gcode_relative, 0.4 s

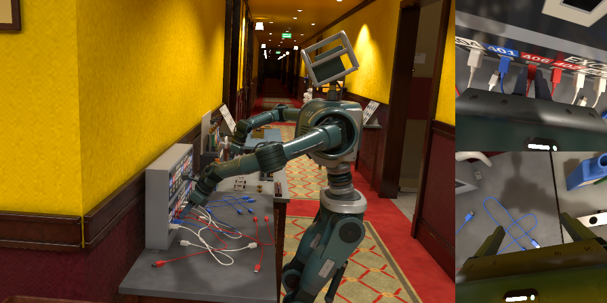R 457 -266 159, 34 0 -94, 1 -100 1, 110. L 577 244 84, 57 0 -82, 0 -100 0, 15. Base. Camera 288 1739 645, 8 -98 -20, -99 -9 4

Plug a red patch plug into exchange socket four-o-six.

T2 G91 G1 X10.2 Y0.0 Z0.3 A0.4 B-0.3 C0.0 S0.0
M100 (base) -0.3 0.0 0.0
